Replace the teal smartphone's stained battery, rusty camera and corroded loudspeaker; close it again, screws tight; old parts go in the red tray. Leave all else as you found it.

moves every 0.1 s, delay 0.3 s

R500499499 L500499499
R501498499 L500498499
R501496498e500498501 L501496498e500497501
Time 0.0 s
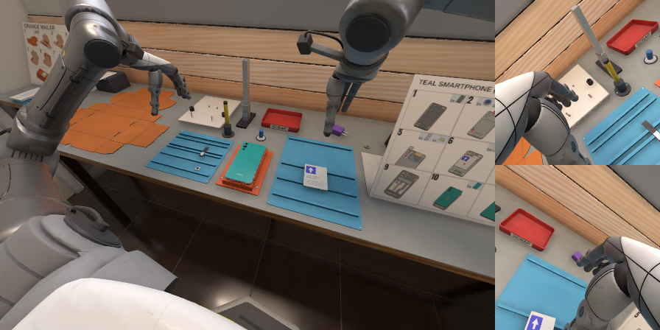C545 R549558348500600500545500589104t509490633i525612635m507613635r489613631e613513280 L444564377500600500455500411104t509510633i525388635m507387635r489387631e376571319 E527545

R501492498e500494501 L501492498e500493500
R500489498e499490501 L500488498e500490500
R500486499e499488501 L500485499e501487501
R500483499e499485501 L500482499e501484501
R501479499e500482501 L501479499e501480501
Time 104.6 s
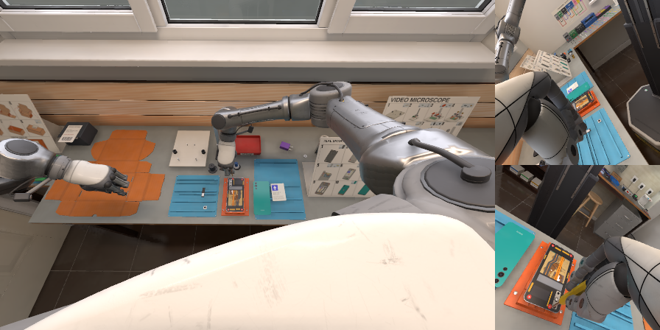C560 R482677345499600502468501405004t517538634i526558635m508559635r489538570e562588345 L399640302517598500402517500000t523452587i519448635m506453580r489456571e348554234 E482560

R502499499501552501500
R500499498501550502500e539530470
R499498497501549502500
R500499497501547502500
R500499498502545502500
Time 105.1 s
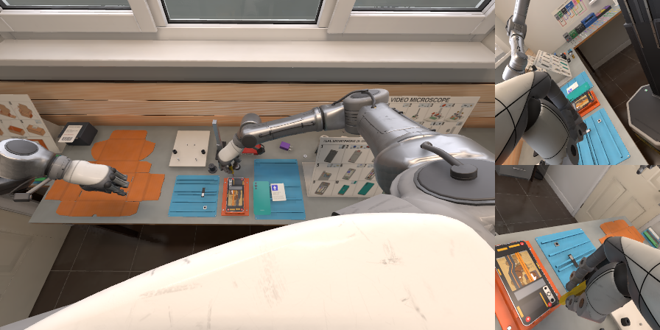C560 R482677345502600502405502469004t517538634i526558635m508559635r489538570e584594337 L399640302518598500402518500000t523452587i519448635m506453580r489456571e347554234 E482560

R501500499502535501500
R501499500502523501500
R501499500502511500500
R501500500501504500500
hold
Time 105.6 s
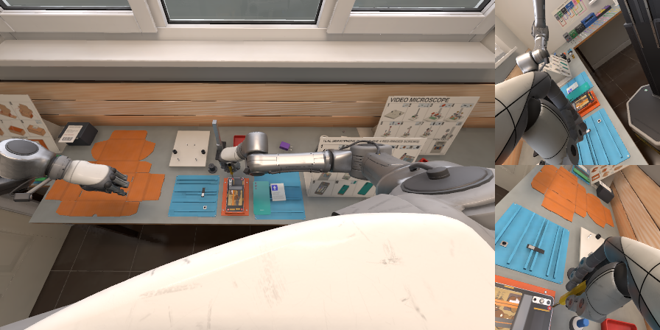C560 R482677345502600501407501536004t517538634i526558635m508559635r489538570e590618315 L399641303517598500402517499000t523452587i519448635m506453580r489456571e347554235 E482560

R501499499501500500500
hold
hold
hold
hold
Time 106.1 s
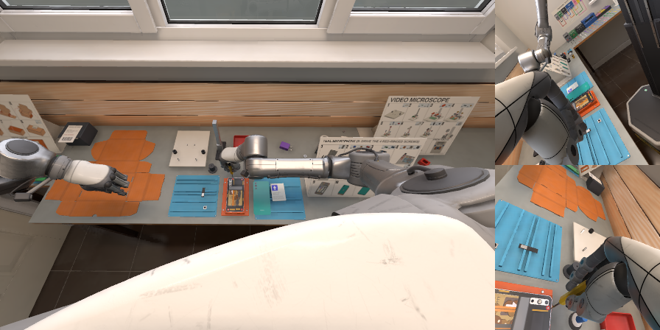C560 R482677345502600502408501539004t517538634i526558635m508559635r489538570e590619313 L399641303517598500402517500000t523452587i519448635m506453580r489456571e347554234 E482560

R502499498501500502500
R503500497502500504500
R503502497
R501503498
R501504499500500501500
R501504499
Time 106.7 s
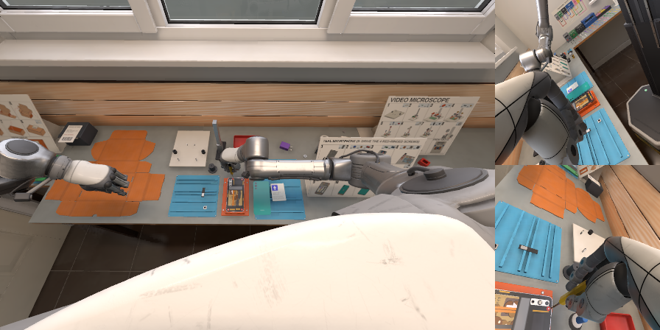C560 R482677344499600504408497539004t517538634i526558635m508559635r489538570e591620311 L399641303517598500402517500000t523452587i519448635m506453580r489456571e348554234 E482560

R501503500
hold
R501499499
hold
hold
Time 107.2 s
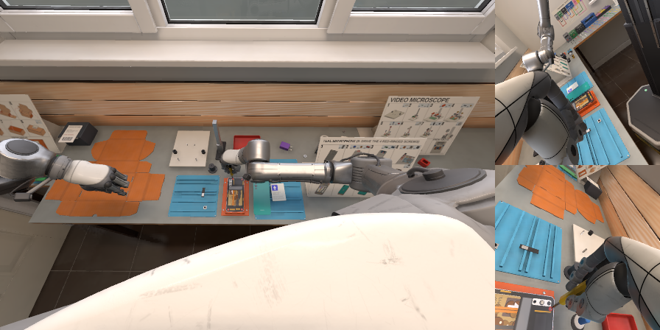C560 R482680344498600504408497539004t517538634i526558635m508559635r489538570e591621310 L399641303517598500402517500000t523452587i519448635m506453580r489456571e348554234 E482560

hold
R502499500
hold
R502499500
hold
hold
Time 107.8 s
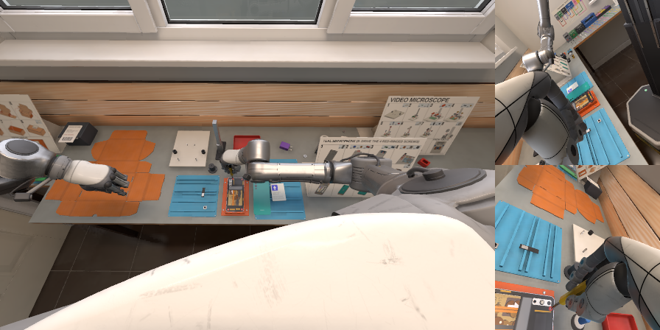C560 R482679345498600504408496539004t517538634i526558635m508559635r489538570e591621310 L399641303517598500402517500000t523452587i519448635m506453580r489456571e347554234 E482560

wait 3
R501501499
R501502499
R501504499
R501504499
R502503499
R502502499500494500500
R502501499500483500500
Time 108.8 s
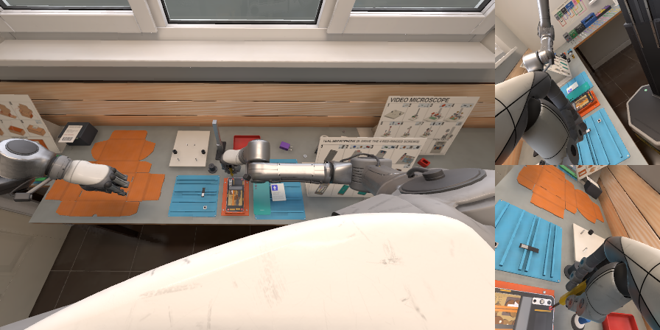C560 R482680345498600504408496539004t517538634i526558635m508559635r489538570e591621310 L399641303517598500402517500000t523452587i519448635m506453580r489456571e347554234 E482560

R502501500500471500500
R502502500499460500500
R503501500499457500500
R504501502499461499500
R504501502499466499500
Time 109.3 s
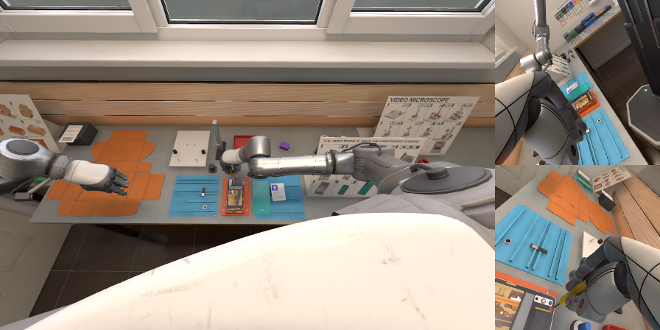C560 R482680344497600504401496510004t517538634i526558635m508559635r489538570e591606326 L399641303517598500402517500000t523452587i519448635m506453580r489456571e347554235 E482560

R503500501499469499500
R502500500499467499500
R502500498498462499500
R501501498498455499500
R501501499499449499500
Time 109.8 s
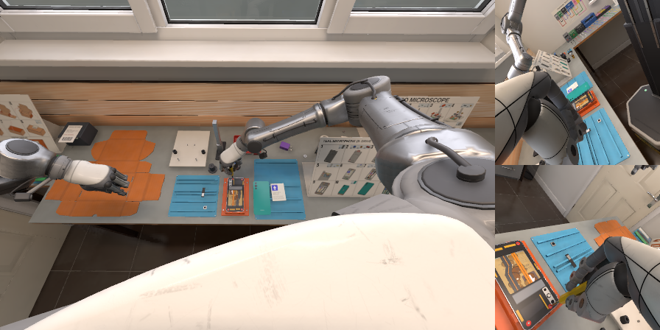C560 R483680345496600502415497447004t517538634i526558635m508559635r489538570e575582346 L399641303517598500402517500000t523452587i519448635m506453580r489456571e348554234 E482560

R500500499500446499500
R500501499500445498500
R500501499501445498500
R501501499502445498500
R501501499502445499500
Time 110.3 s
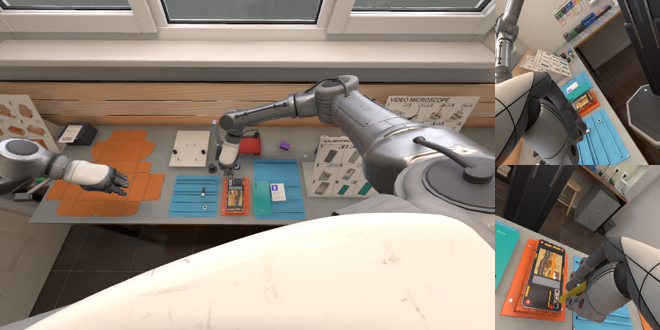C560 R482680344496600498484497401004t517538634i526558635m508559635r489538570e552586347 L399641303517598500402517500000t523452587i519448635m506453580r489456571e348554234 E482560

R501500499502445499500
R502501500502445499500
R501501500502445499500
R501501499502451500500
R501501499501461500500
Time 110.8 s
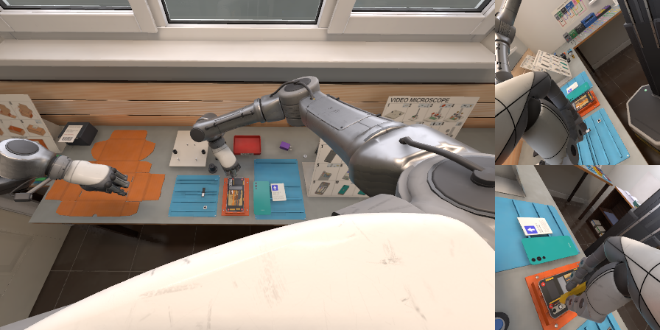C560 R483680344498600498574500432004t517538634i526558635m508559635r489538570e533585345 L399641303517598500402517500000t523452587i519448635m506453580r489456571e348554234 E482560

R501501499501475500500
R501501499501489500500
R501501499501497500500
R501501500
hold
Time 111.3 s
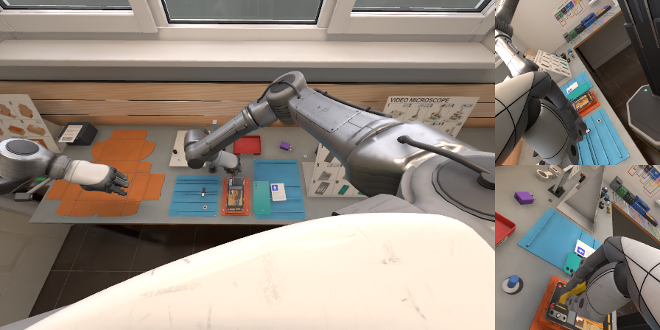C560 R483680344500600499600500494004t517538634i526558635m508559635r489538570e529582345 L399641303517598500402517500000t523452587i519448635m506453580r489456571e348554234 E482560

R501498499
R501496500
R501493500500500500500
R502492500
R502493499
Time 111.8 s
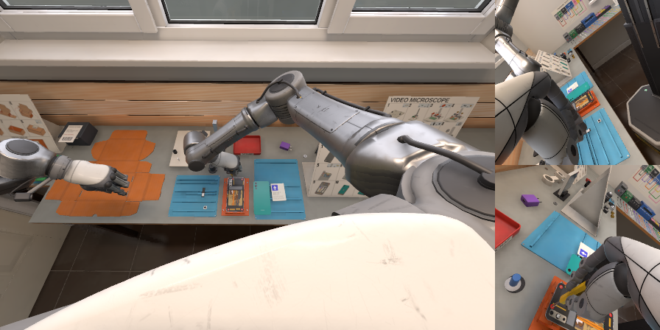C560 R483680344500600499600500495004t517538634i526558635m508559635r489538570e529582345 L399641303517598500402517500000t523452587i519448635m506453580r489456571e348554234 E482560

hold
hold
hold
R501499499500506500500
R501499499500515500500
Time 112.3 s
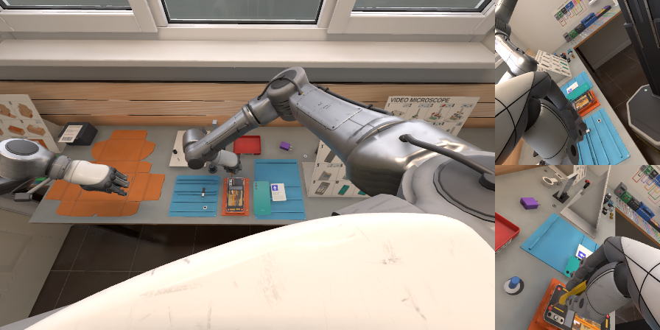C560 R483677344500600499600500495004t517538634i526558635m508559635r489538570e529580345 L399641303517598500402517500000t523452587i519448635m506453580r489456571e348554234 E482560

R501499500499528500500
R501499500499539501500
R502499500499546501500
R502500500499549501500e519508501
R502500500499551501500
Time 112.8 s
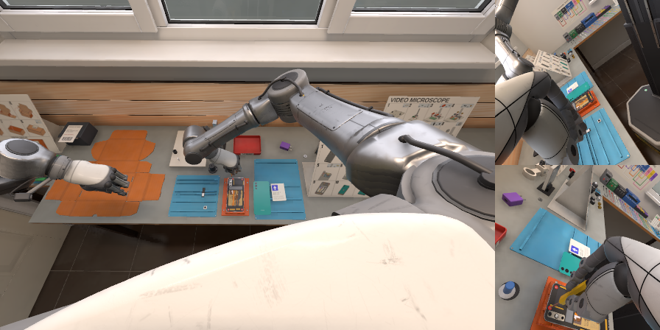C560 R483677345500600499594500466004t517538634i526558635m508559635r489538570e532583345 L399641303517598500402517500000t523452587i519448635m506453580r489456571e348554234 E482560

R502499500500552500500
R502499499499552500500e538506501
R501499499499551501500
R501499500500551501500
R502499499500551501500e549505496
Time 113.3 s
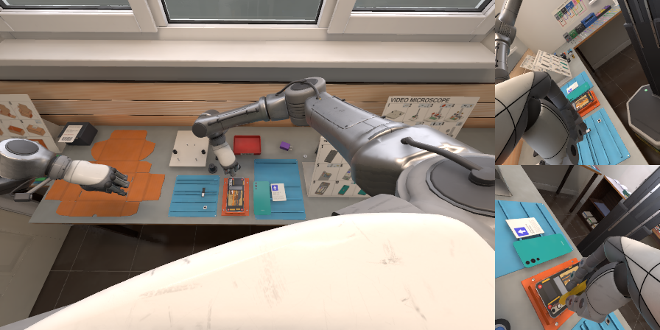C560 R482677344499600500532500405004t517538634i526558635m508559635r489538570e547587346 L399641302517598500402517500000t523452587i519448635m506453580r489456571e348554234 E482560

R502499499500552501500
R502499500501551502500e549501492
R502499500501551502500
R501499499501550501500
R501499497500549502500e539525474
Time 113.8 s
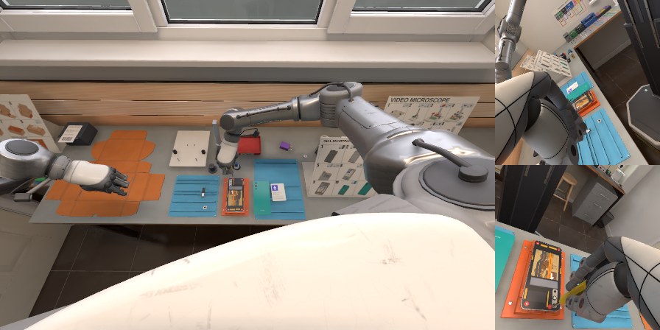C560 R482677345500600501443501418004t517538634i526558635m508559635r489538570e571588344 L399641302517598500402517500000t523452587i519448635m506453580r489456571e348554234 E482560

R499498496501548502500
R500499497501547502500
R500499498502545502500
R501499499502537501500
R500499499502525501500
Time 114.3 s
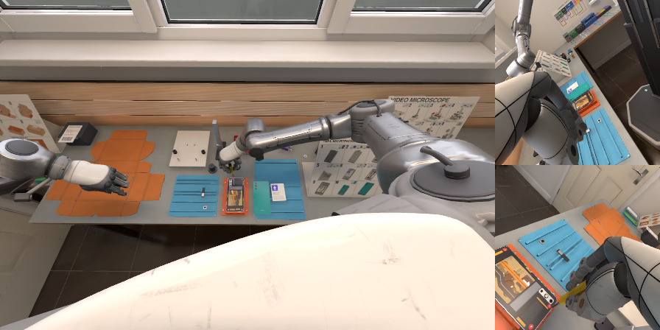C560 R482677345501600501401502484004t517538634i526558635m508559635r489538570e587597334 L399641302518598500402518500000t523452587i519448635m506453580r489456571e348554234 E482560

R500499500502513501500
R500499500502505500500
hold
hold
hold
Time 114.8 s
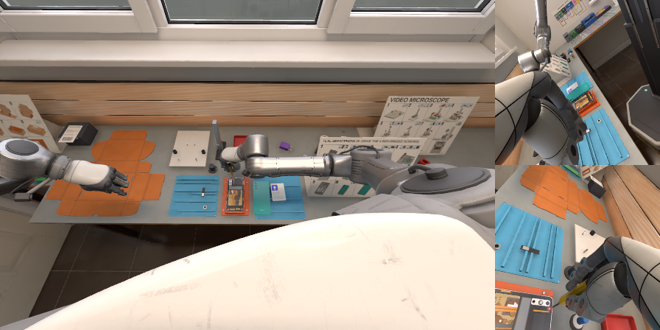C560 R482677345500600501408500538004t517538634i526558635m508559635r489538570e590618314 L399641303517598500402517500000t523452587i519448635m506453580r489456571e348554235 E482560

hold
hold
R500500498
hold
hold
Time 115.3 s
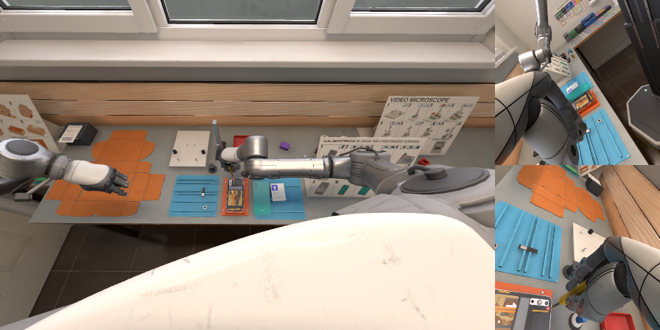C560 R482677345501600503408500539004t517538634i526558635m508559635r489538570e590619314 L399641303517598500402517500000t523452587i519448635m506453580r489456571e347554234 E482560

hold
R503499499501500502500
R504499498502500504500
R504501498
R502503499
R501504500
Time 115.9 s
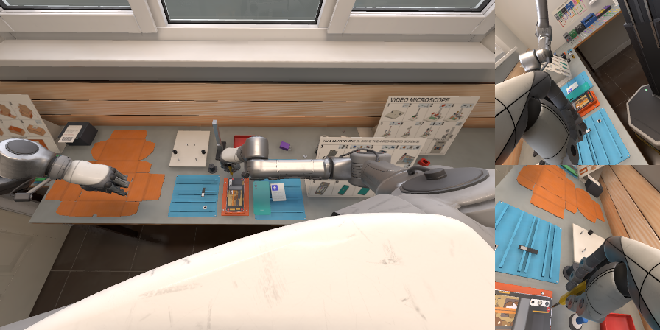C560 R482677345499600503408498539004t517538634i526558635m508559635r489538570e590619313 L399641303517598500402517500000t523452587i519448635m506453580r489456571e348554234 E482560

R501504500
hold
hold
hold
hold
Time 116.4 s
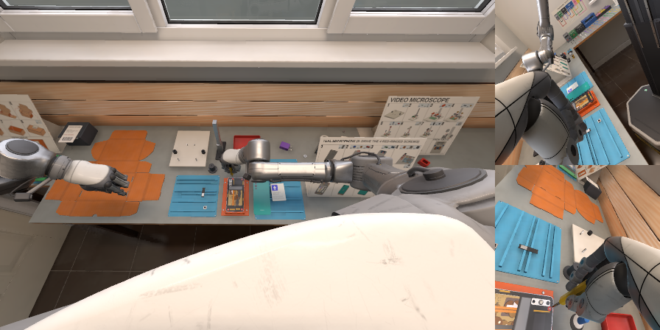C560 R482679345498600504408496539004t517538634i526558635m508559635r489538570e592620311 L399641303517598500402517500000t523452587i519448635m506453580r489456571e348554234 E482560

R501500499
R502500500
hold
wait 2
R501499499
R500499498
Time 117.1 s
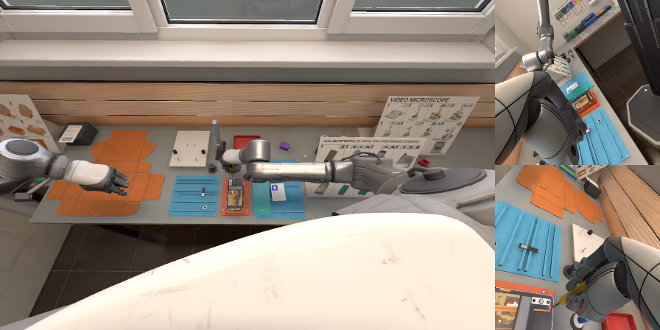C560 R483679345498600504408496539004t517538634i526558635m508559635r489538570e592620311 L399641303517598500402517500000t523452587i519448635m506453580r489456571e347554234 E482560

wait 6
R501501500
R501503500
R501504499
R502504499
hold
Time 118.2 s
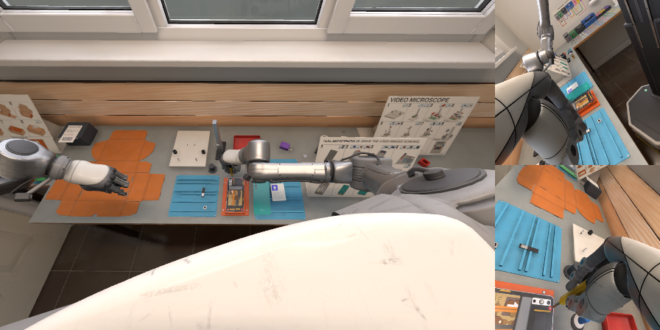C560 R482680345498600504408496539004t517538634i526558635m508559635r489538570e591621311 L399641303517598500402517500000t523452587i519448635m506453580r489456571e347554234 E482560

R502503499500494500500
R501502499500483500500
R502502499499471500500
R502502500499460500500
R503501501499457500500
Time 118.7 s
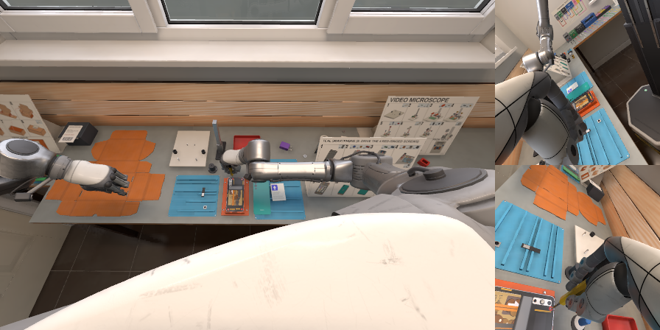C560 R482680345497600505404496529004t517538634i526558635m508559635r489538570e592617315 L399641303517598500402517500000t523452587i519448635m506453580r489456571e347554235 E482560

R504501502499461499500
R504501502499467499500
R504501501499470499500
R503500499499468499500
R502500498498462499500
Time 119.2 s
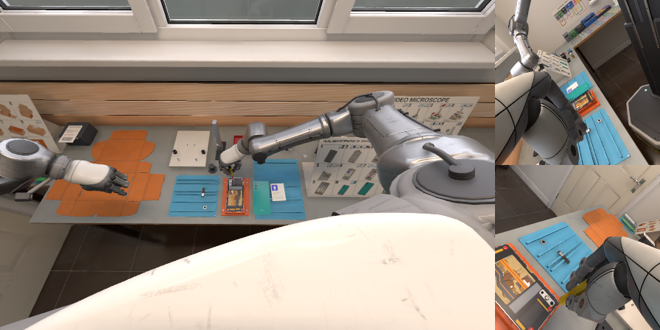C560 R482680345495600503407497462004t517538633i526558635m508559635r489538570e581585343 L399641303517598500402517500000t523452587i519448635m506453580r489456571e348554234 E482560

R501500498498455499500
R501501499499449499500
R500501499500446498500
R500501499501445498500
R500501499501445498500
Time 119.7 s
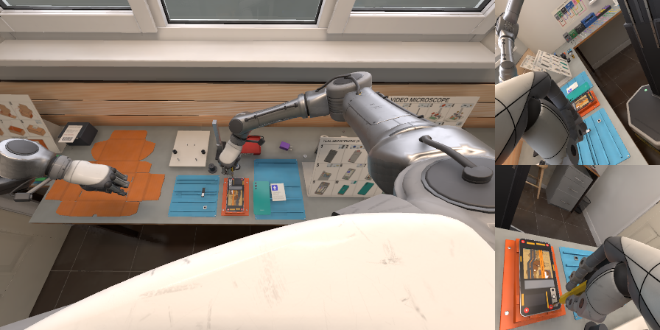C560 R482680345495600499455497411004t517538634i526558635m508559635r489538570e563584347 L399641303517598500402517500000t523452587i519448635m506453580r489456571e347554234 E482560

R501501499501445498500
R502501499502444498500
R502501499502444499500
R501501500502445499500
R501501500502445500500
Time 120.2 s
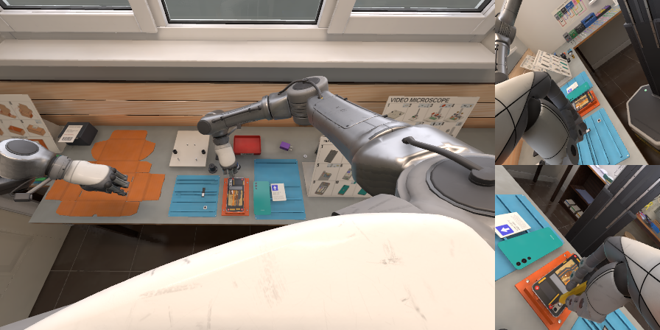C560 R483680344498600497550499414004t517538634i526558635m508559635r489538570e538585346 L399641303517598500402517500000t523452587i519448635m506453580r489456571e348554234 E482560

R501501500502450500500
R501501499502461500500
R501501499501475500500
R501501500501488500500
hold
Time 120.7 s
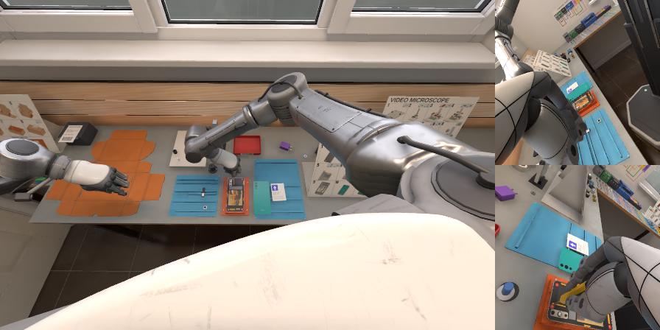C560 R483680345500600499599500485004t516538634i526558635m508559635r489538570e529582345 L399641303517598500402517500000t523452587i519448635m506453580r489456571e348554235 E482560

hold
hold
hold
R501497499500500500500
R501494500
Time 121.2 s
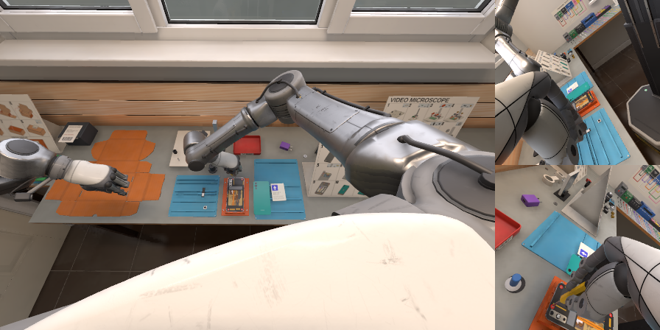C560 R483680345500600499600500495004t516538634i526558635m508559635r489538570e528582345 L399641303517598500402517500000t523452587i519448635m506453580r489456571e348554234 E482560

R502492500
R502492499
hold
R501497499
hold
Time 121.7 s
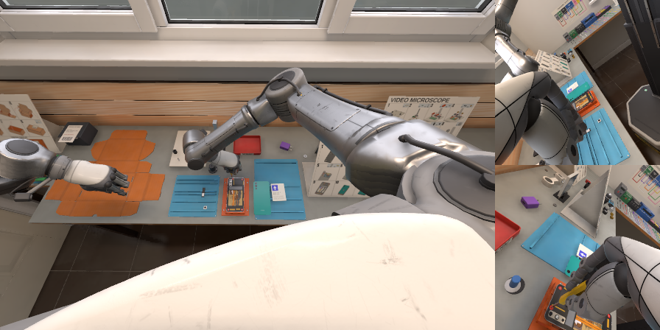C560 R483678344500600499600500495004t517538634i526558635m508559635r489538570e529580345 L399641302517598500402517500000t523452587i519448635m506453580r489456571e348554234 E482560

R501499500
hold
hold
R501499499500507500500
R501499499500515501500
